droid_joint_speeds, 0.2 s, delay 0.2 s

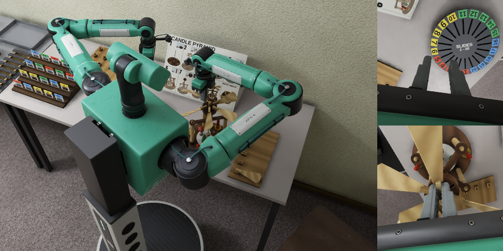R joints 103 12 -94 110 -78 87 -4, 435 50 302, 0 -5 -100, 98 19 -1, 7. L joints 104 81 -100 128 94 -92 0, 425 388 276, 0 0 -100, -72 -69 0, 28. Torso joints 676. Base. Camera -389 -718 1473, 44 46 -77, 72 -70 -1

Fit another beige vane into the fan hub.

[0.00, 0.00, 0.00, 0.00, 0.00, 0.00, 0.00, 1.00, 0.00, 0.00, 0.00, 0.00, 0.00, 0.00, 0.00, 0.74, 0.000, 0.000, 0.000, 0.00]
